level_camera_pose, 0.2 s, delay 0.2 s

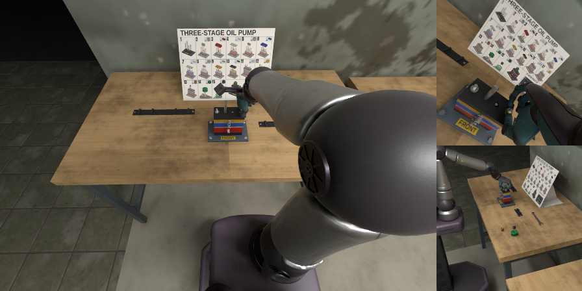R 89 477 492, 0 100 0, -2 0 100, 7, tips 16 32 106, 21 62 107, 7 45 69, -10 42 62, -22 40 56. Camera 594, 0 82 57, 100 0 0
R522619373500600500498500600007t500500500i500500500m500500500r500500500l500500500

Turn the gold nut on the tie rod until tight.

R522619373500600500498500600000t495508499i503491498m500500499r500500499
